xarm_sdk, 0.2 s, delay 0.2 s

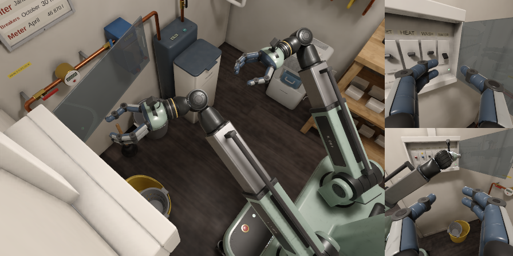R 555 -110 1282, 27 95 -14, 96 -27 0, 50, tips 0 -34 145, 12 33 147, -12 33 147. L 710 309 1323, 47 88 0, 88 -47 0, 42, tips 0 31 146, 12 -28 147, -12 -28 147. Camera 333 435 1951, 30 -37 -88, -77 -64 1
right.set_servo_cartesian([555.0, -110.2, 1282.2, -179.2, -82.0, 73.3])
right.set_gripper_position(335)
right.move_thumb(0.0, -33.7, 145.2)
right.move_index(11.5, 33.2, 146.9)
right.move_middle(-11.5, 33.1, 146.6)
left.set_servo_cartesian([709.9, 309.0, 1323.3, 162.6, -89.7, 79.1])
left.set_gripper_position(281)
left.move_thumb(0.0, 30.7, 146.0)
left.move_index(11.5, -28.0, 146.7)
left.move_middle(-11.5, -28.1, 146.7)

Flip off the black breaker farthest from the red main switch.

right.set_servo_cartesian([555.1, -110.0, 1282.2, -179.1, -82.0, 73.2])
right.set_gripper_position(336)
right.move_thumb(0.0, -33.9, 145.0)
right.move_index(11.5, 33.4, 146.4)
right.move_middle(-11.5, 33.6, 146.3)
left.set_servo_cartesian([695.3, 282.0, 1317.6, 173.1, -89.7, 68.8])
left.set_gripper_position(337)
left.move_thumb(0.0, 33.8, 145.8)
left.move_index(11.5, -33.1, 146.6)
left.move_middle(-11.5, -33.4, 146.5)
